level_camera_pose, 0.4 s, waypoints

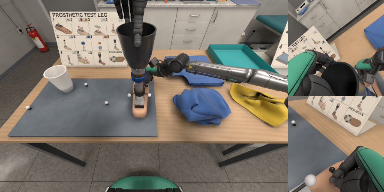R -17 407 398, -42 88 -21, -49 -3 87, 0, tips 9 51 120, 17 48 125, 6 44 73, -10 40 66, -22 39 59. L -15 117 305, 0 100 0, 4 0 -100, 96, tips 14 11 123, 21 -100 125, 4 -102 125, -12 -98 122, -28 -99 105. Base. Head 0 42. Camera 1266, 0 77 64, 100 0 0
R496602350458588479451497587000t500500500i500500500m500500500r500500500l500500500 L496529326500600500504500400096t500500500i500500500m500500500r500500500l500500500 B500500500 E500500

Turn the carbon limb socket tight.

R496605349459588477451500587000t506491504i499503501r500500499 L496530326500600500431500427080t499486504i500508502m500502501r500501500l500502501
